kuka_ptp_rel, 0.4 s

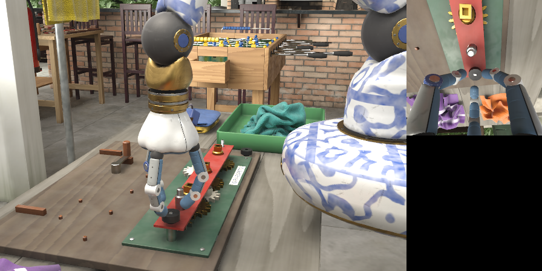R joints -8 34 26 123 -30 29 -86, 390 197 93, 1 1 -100, -80 60 0, 34, tips 0 -25 146, 21 12 147, -21 13 147. Torso joints 569. Base. Camera 170 784 397, 26 -92 -30, -96 -27 0

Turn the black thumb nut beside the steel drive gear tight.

PTP_REL {A1 10.52, A2 4.37, A3 12.65, A4 -0.28, A5 -12.83, A6 4.83, A7 -40.44}
GRIP(33.5)
